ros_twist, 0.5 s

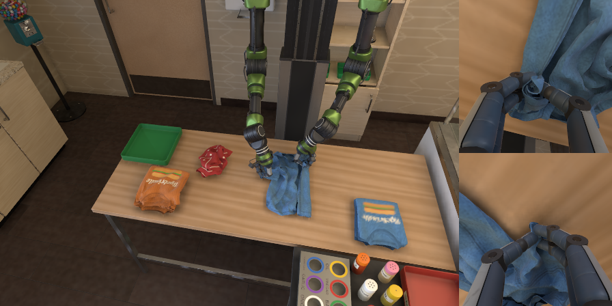R 444 -127 30, -1 -1 -100, -63 -77 2, 0, tips 0 -5 142, 12 5 145, -12 7 145. L 360 57 46, 0 1 -100, 30 -95 -1, 0, tips 0 5 141, 12 -7 144, -12 -7 144. Base. Camera 1380 -18 1190, -66 -19 -73, -22 97 -6

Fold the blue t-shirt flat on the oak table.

right_twist: {linear: {x: -0.012, y: -0.014, z: 0.034}, angular: {x: 0.05, y: -0.01, z: 0.14}}
right_gripper: {position: 0.000}
right_thumb: {thumb_x: 0.000, thumb_y: 0.000, thumb_z: 0.000}
right_index: {index_x: 0.000, index_y: 0.000, index_z: 0.000}
right_middle: {middle_x: 0.000, middle_y: 0.000, middle_z: 0.000}
left_twist: {linear: {x: 0.000, y: 0.019, z: 0.042}, angular: {x: 0.00, y: 0.00, z: -0.03}}
left_gripper: {position: 0.000}
left_thumb: {thumb_x: 0.000, thumb_y: 0.000, thumb_z: 0.000}
left_index: {index_x: 0.000, index_y: 0.000, index_z: 0.000}
left_middle: {middle_x: 0.000, middle_y: 0.000, middle_z: 0.000}
cmd_vel: {linear: {x: 0.000, y: 0.000}, angular: {z: 0.000}}
